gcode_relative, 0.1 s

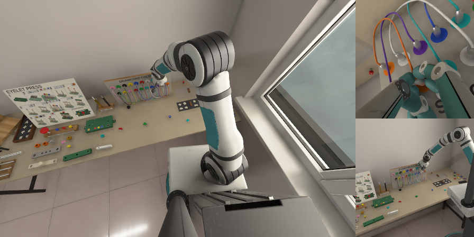R 675 261 203, 54 9 -84, 82 16 54, 34, tips 0 28 100, 10 -5 145, 16 17 144, -16 18 146, -4 -5 143. Base. Camera 2 182 837, 48 -4 -87, -8 -100 0

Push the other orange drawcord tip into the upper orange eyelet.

G91 G1 X0.4 Y0.0 Z-0.9 A0.0 B0.0 C0.0 S46.2
M100 (middle) 0.1 3.5 0.4
M100 (ring) 0.1 2.8 0.3
